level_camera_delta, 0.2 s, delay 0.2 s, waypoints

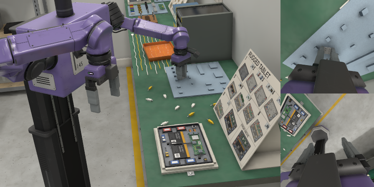R -148 549 1023, 0 100 0, -49 0 -87, 94. L 137 861 1795, 0 100 0, 72 0 70, 23. Base. Camera 882, -4 46 88, 100 8 0

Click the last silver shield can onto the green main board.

R500500500 L500465488500502500496 B500500500
